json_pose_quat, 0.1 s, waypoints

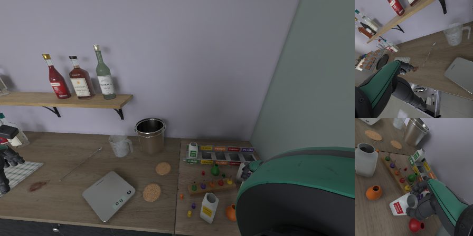R 165 -531 134, -1 0 -100, 100 0 -1, 37, tips 15 19 125, 24 71 125, 6 71 126, -10 40 65, -21 39 59. L 572 207 321, 0 0 -100, -100 0 0, 96, tips 15 12 123, 21 -106 124, 4 -106 125, -13 -107 122, -28 -104 102. Base. Head -36 29. Camera 75 -53 656, 71 -51 -49, -58 -81 0
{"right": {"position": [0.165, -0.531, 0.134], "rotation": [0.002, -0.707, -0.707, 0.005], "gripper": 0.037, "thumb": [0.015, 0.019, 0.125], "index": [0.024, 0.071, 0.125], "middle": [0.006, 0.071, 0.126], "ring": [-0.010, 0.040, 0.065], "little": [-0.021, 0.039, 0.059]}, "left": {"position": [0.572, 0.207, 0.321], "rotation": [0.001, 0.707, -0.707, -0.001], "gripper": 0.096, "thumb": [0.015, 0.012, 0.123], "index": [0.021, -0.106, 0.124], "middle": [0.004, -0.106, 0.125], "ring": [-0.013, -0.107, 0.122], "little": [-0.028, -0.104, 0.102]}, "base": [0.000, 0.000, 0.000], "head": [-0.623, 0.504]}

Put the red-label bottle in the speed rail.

{"right": {"position": [0.165, -0.531, 0.151], "rotation": [0.002, -0.707, -0.707, 0.001], "gripper": 0.021, "thumb": [0.016, 0.033, 0.123], "index": [0.023, 0.064, 0.124], "middle": [0.006, 0.065, 0.123], "ring": [-0.010, 0.040, 0.062], "little": [-0.020, 0.039, 0.056]}, "left": {"rotation": [0.000, 0.707, -0.707, 0.000]}, "head": [-0.606, 0.516]}
